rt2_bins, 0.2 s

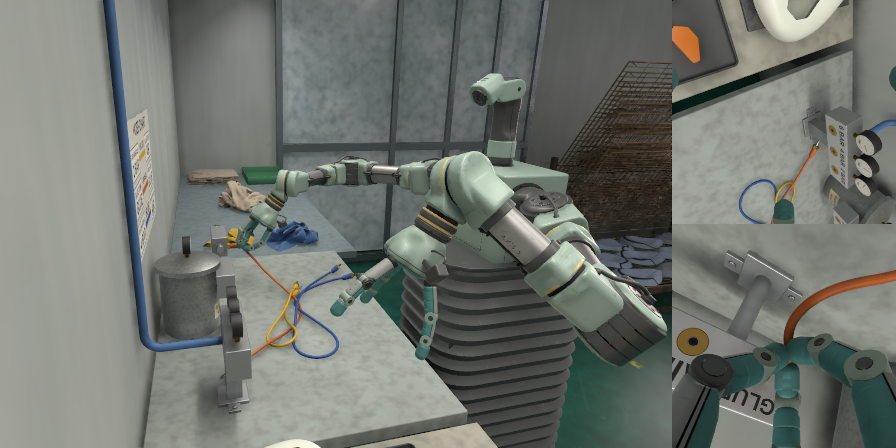R 610 -403 122, 60 0 -80, 0 100 0, 2, tips 0 -4 146, 10 5 146, -9 8 147. L 485 396 273, 50 -4 -86, 82 34 46, 142, tips 0 82 147, 71 -41 147, -71 -41 147. Base. Camera 728 982 608, -27 -92 -29, -96 28 3

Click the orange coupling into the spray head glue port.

0 124 128 127 128 128 128 166 128 128 128 128 128 128 128 128 128 129 128 128 128 128 128 0 128 128 128 128 128 128 128 128 128 128 128 128
